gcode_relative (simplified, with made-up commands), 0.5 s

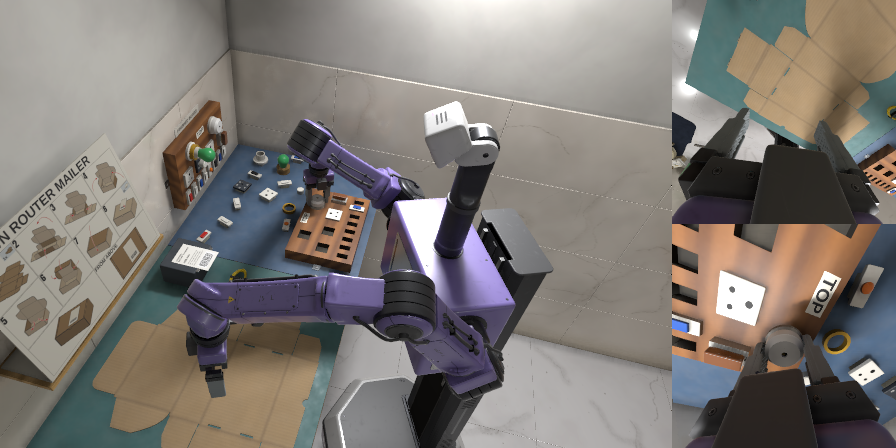R 233 -582 64, 0 0 -100, 99 13 0, 51. L 554 140 273, 0 0 -100, 0 -100 0, 94. Base. Camera 473 655 1162, -18 -70 -69, -98 18 7

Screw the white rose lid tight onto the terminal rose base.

T1 G91 G1 X0.0 Y0.0 Z0.0 A0.0 B0.0 C1.0 S66.0
